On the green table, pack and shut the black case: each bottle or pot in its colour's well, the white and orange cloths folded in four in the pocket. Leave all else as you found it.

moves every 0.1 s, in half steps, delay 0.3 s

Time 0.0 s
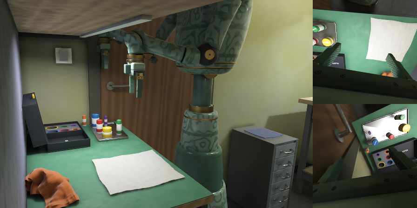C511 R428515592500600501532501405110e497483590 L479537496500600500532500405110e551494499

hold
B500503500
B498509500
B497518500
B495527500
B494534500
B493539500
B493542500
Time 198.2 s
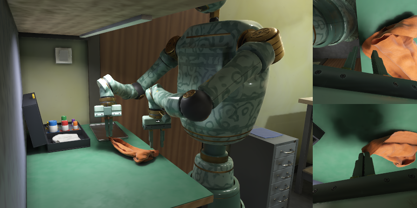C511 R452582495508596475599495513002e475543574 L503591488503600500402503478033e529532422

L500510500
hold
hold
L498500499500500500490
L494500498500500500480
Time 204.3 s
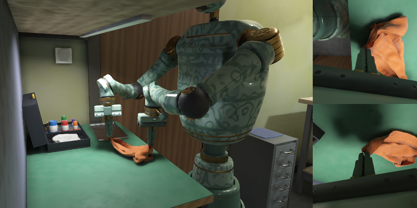C511 R452582495508596475599495513002e475543574 L496588487497600499405497469002e528529422

R550446492496484500500 L520432450516494504500
R556438490496482500500 L520424443516494504500
R560436489496482500500 L523422440516492504500e548466420
R565432489494484500500 L525420437516492504500e557466421
R567428488496484499500 L526420435516492504500
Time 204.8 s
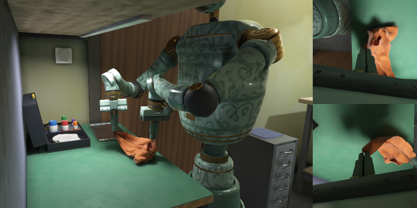C511 R460574493509596473598496521002e473542574 L499577480494600507406497466002e532524410

R567428488496482499500 L524422434516492504500
R565428487496484500500e467466468 L524424434513492505500
R565428489496486500500e466464461 L526426435513494505500
R562434490496486499500e467458459 L523434440512494503500
R546450492498490499500e474464466 L516450455510496502500
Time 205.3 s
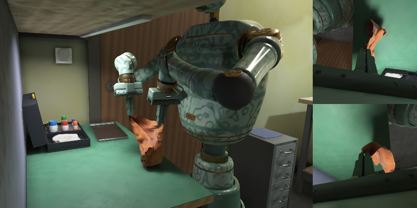C511 R477555490513595471593498536002e465534571 L505556463488597521409498459001e547514389

R530466495498492499500 L510466469506498502500
R516482498 L506484485
R506494500
R502498501501500498500
hold
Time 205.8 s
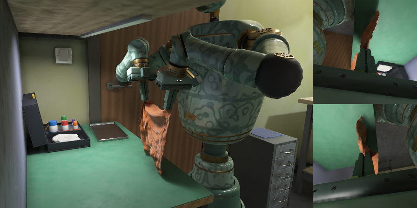C511 R490540487515594470589500545002e458524562 L510540449484594530411499455001e564505378

hold
R500500500
hold
hold
hold
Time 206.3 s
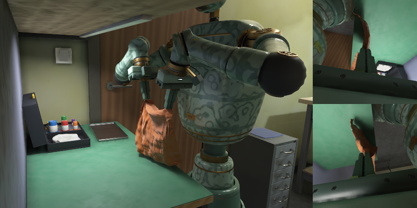C511 R491540487516594470589499546002e458524562 L511540448484594530411499454001e565504378

R499498504 L503498497
R496498509 L505498493
R496500511 L506500491
R496500511 L506500490
R496500509 L506500490
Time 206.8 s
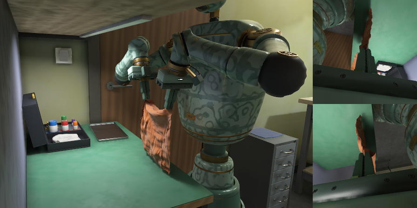C511 R490540488516594470589499546002e458524562 L511540448484594530411499454001e565504377

R496500511 L506500490
R496500511 L506498490
R503498497 L499498504
hold
hold
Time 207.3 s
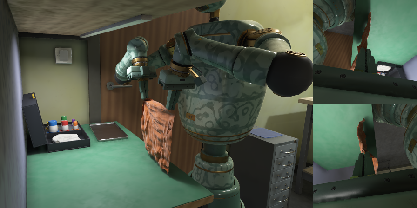C511 R489540490516594470589499546002e458523566 L512540445484594531411499455001e569504377

R500500500
hold
hold
hold
hold
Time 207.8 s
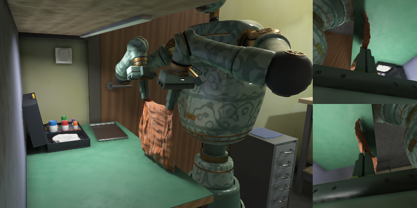C511 R489540490516594470589499546002e458523565 L512540446484594530411499454001e568504377

hold
hold
hold
hold
hold
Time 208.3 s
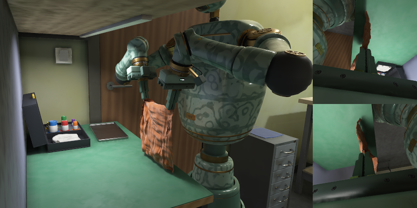C511 R489540490516594470589499546002e458523565 L512540446484594530411499454001e568504377

hold
hold
hold
hold
hold
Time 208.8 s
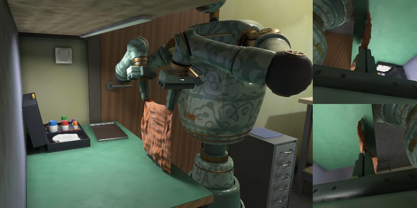C511 R489540490516594470589499546002e458523565 L512540446484594530411499454001e568504377

hold
hold
hold
hold
hold
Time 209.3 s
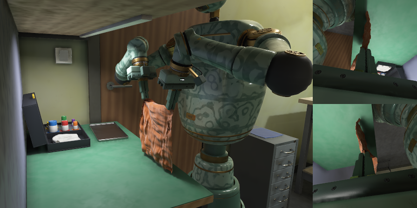C511 R489540490516594470589499546002e458523565 L512540446484594530411499454001e568504377

hold
R499500502494500498500 L501500498504498501500
R499500504489500496500 L501500496509498504500
R500498506485500494500 L503500497514500508500
R500498506484500492500 L504500495516500508500
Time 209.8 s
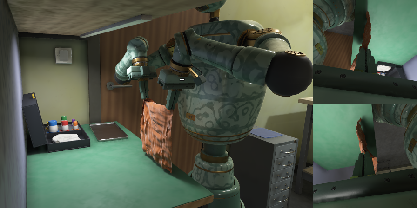C511 R489540490516594470589499546002e458523565 L512540446484594530411499454001e568504377

R498500506484500492500 L505498493516500508500
R496500505484500492500 L505498493518500509500
R497500507482500491500e536534534 L505500493518500509500
R503500499503500503500e492492493 L499500502494500498500
Re475474477
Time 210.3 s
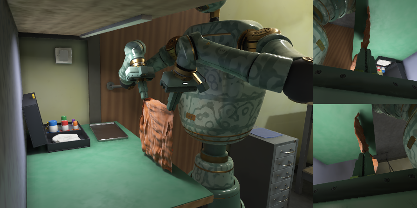C511 R489540491522588458589500546002e464531573 L512540445478588542411500454001e578507376

R496498500 L496498499
hold
R504498501502500501500
hold
hold
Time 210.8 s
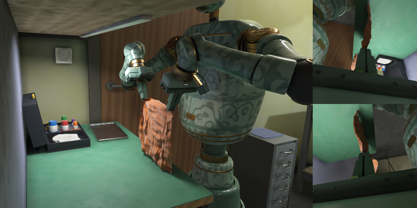C511 R489540491523587456589500546002e465531575 L512540445478587544411500454001e579508376

hold
R499498502
hold
hold
hold
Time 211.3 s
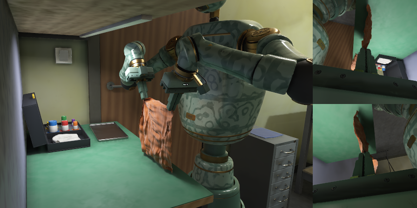C511 R489540491523587456589500546002e465531574 L512540445478587544411500454001e579508376

hold
hold
hold
hold
hold
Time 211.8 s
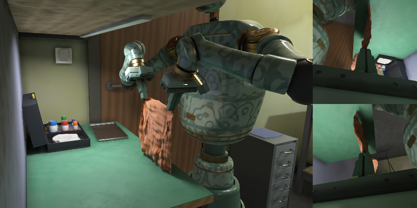C511 R489540491523587456589500546002e464531574 L512540445478587544411500454001e579508376

hold
R502510501506500502500 L500510500494498498500
R500524500510500506500 L500524500490498494500
R496540499518500509500 L496540499482500491500
R491554494525500512500e492502465 L491554496477500489500
R477566487526500515500e496508455 L477566489473500487500
R461572478526500515500e500512455 L460572480473498487500
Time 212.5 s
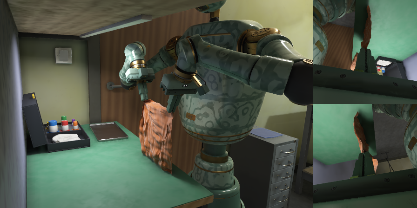C511 R489542491521589460589500546002e464531573 L512542445479589540411500454001e577508376

R444570472523500513500 L444568472478498489500
R433560467515500510500 L434560466484500492500
R428552463512500507500 L431552462485500494500
R425544462512500507500e508512452 L429544462487498495500
R426534465512500509500e507508449 L427534461489498496500
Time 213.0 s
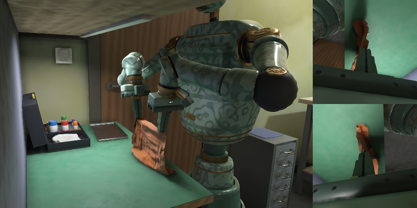C511 R481560486510598481589500545002e464533562 L504560441490598520411500454001e562514381

R428528465510500508500 L427526461489500496500
R428522463509500506500 L429520462488500497500
R427518463509500506500 L429518462490500498500
R430516466508500507500 L431516462491500496500
R433514467506500507500 L437514464491498496500
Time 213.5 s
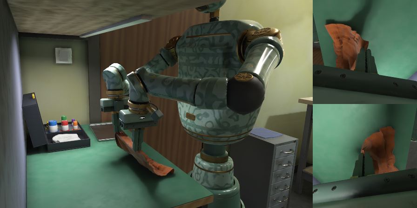C511 R461571476505600493589499546002e465535549 L484572431496600509411501454001e549517389

R447510475504500506500 L451510472492498499500
R463506484504500506500 L465506480
R481502493 L483502489497500501500
hold
hold
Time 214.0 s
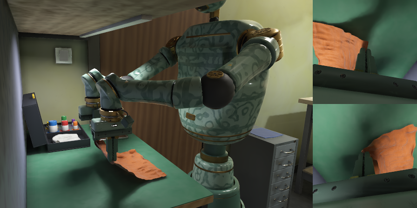C511 R444576467501600500589499546002e466531535 L467576422500600501411501454001e536516399

R499498502500500500500
hold
hold
R513496510499500504500e506514513 L514494508499498502500
R528492517497498507500 L533490519496496505500
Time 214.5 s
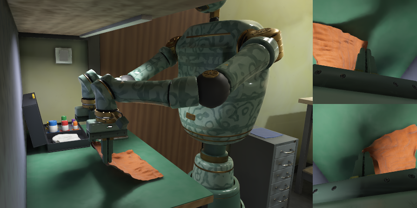C511 R441577466500600501589500546002e466531533 L464577421500600500411500454001e534516401

R546492526494496510500 L556490533494496510500
R562494535492496514500 L574492542492496514500
R572504541492496516500 L584502550492494516500
R575516544492494516500 L587514551492494516500
R572530541492494516500 L585528551492494516500e547534489
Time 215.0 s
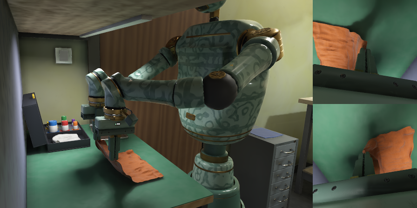C511 R447575469495600498588505547002e467534539 L471575425495600497412494453001e539517396

R566540539492494516500 L581540547492494516500
R549552528493496512500 L560550534493494512500
R529558518495498507500 L535558520495496507500
R512554507499498504500 L513554510
R501540503 L504540501499500502500
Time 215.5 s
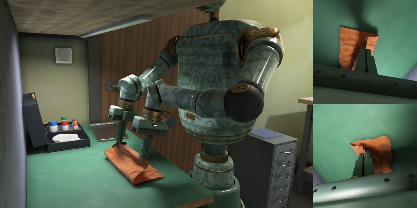C511 R466581479479597488583524550002e473544556 L493581438480597488417476450001e553524391

R500520500 L501520498
hold
L500500500
hold
R501500503500500500505 L502500501500500500510
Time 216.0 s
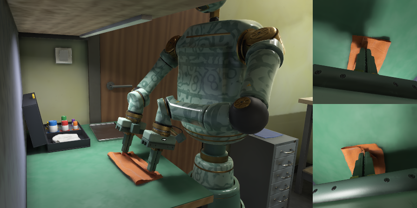C511 R470593481476596486582528551002e478548560 L497593441477596485418472449001e556531394

R509504506 L507502503500500500506
R517504511500500500531 L514502508500500500524
R521496512e511510511 L521494512
R523482513500502500500 L522482515
R518456509499506497500 L519458507
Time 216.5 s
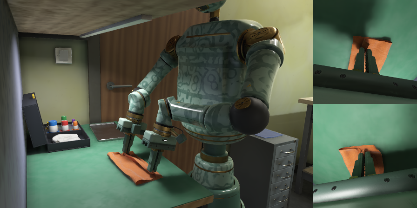C511 R471594482476596486582527551019e479548561 L498593441477596485418472449005e557531394

R507438505499512497500 L515438500501498498500
R499450502500522496500 L513446490503494499500
R494472498499532491500 L510468480503492497500
R493486497499538491500 L509482476503490497500
R491494496499538491500 L509490476503490497500
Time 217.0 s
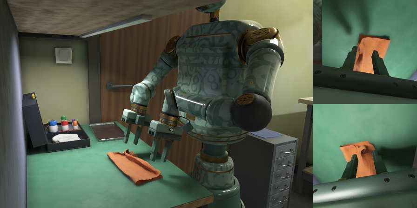C511 R475584485477596487585527545035e479549562 L503584443477596486419473448036e557529391

R491498496499538491500 L509492478503492497500
R493500495498538493503 L509494478503492497500
R491500494498536493500 L511494477503492497500
R491500494497536490500e501500487 L512494475501490496500
R493498497497538490500e502500490 L509494478501490496500
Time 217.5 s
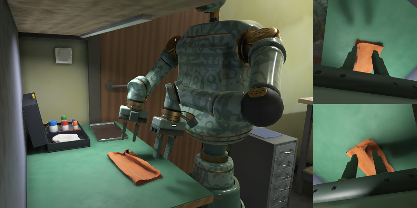C511 R472581484481598493597519512035e478548557 L506580436481597487423477441036e561524387

R493500497498538493500 L507494477503492499500
R491500496498536493500 L509494476503492499500
R493498495497536490500 L511496477503490497500
R493498495497538490500 L509494476503490497500
R493500495498538493500 L509494476503492497500
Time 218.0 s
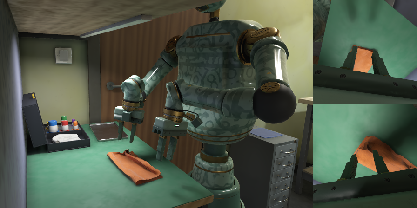C511 R470582483487599497596512476038e477548554 L508578430484598488428480434036e566521384

R491498494498536493500 L511494478503492497500
R491498494499536491500e498498493 L509494476503492497500
R491498496497536490500 L509494476503492497500
R493500495497536492500 L509494478503490497500
R493500495498536493500 L509494476503490497500
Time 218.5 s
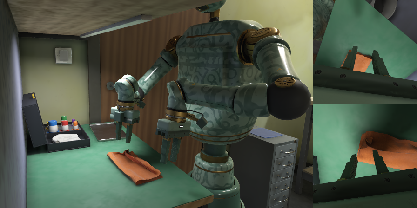C511 R468581481494600498582504444038e475546552 L511577423488599490433484427036e571518381

R491500494498536493500 L514492471503490497500
R493504495498530493500 L519488462504486495500
R497510497498522495500 L525484458504482495500
R498512499499510497500 L528482457506482496500
R500512500 L529482458507482494500
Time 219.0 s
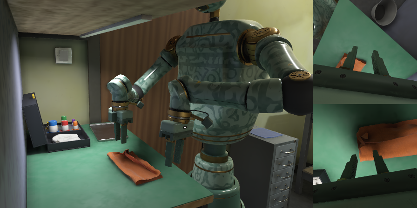C511 R466582480501600497559497419038e474545550 L514575416492599492440489420036e577514378

R500514500500500500500e513512499 L528480457507482494500
R500514500 L527480459507482494500
R502510501 L525484465504484495500
R502508501 L520488471503488497500
R500506500 L511492483
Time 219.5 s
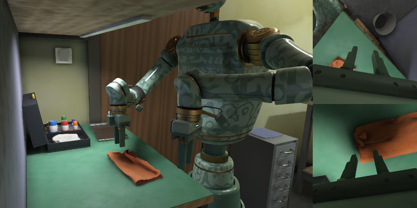C511 R465586479503600497552495415038e476546550 L522570404497600498455497411036e587507375

L504496495501498498500
hold
hold
hold
hold
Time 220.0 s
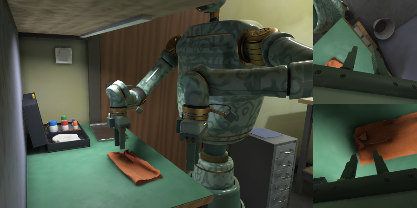C511 R465587479503600497553495415038e477548550 L525568399500600500462500408036e593504375

R500514504
R501528509
R501536509
R500538506
R500534504
R501524503
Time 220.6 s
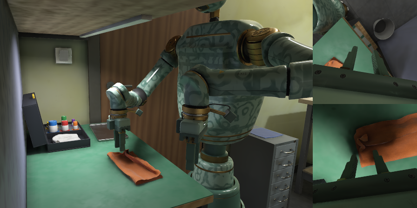C511 R465590480503600497552495415038e479549551 L525568399500600500462500408036e593504375

R500512500
hold
hold
hold
R503504497500500500493
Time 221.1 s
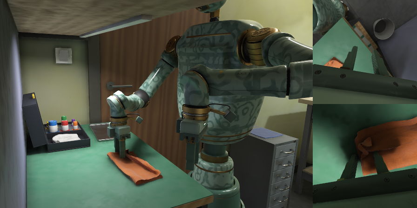C511 R465597481503600497553496415038e481551552 L525568399500600500462500408036e593504375

R505504493498500499484
R506504490
R506504491500500500490
R508504490
R507504492500500500494
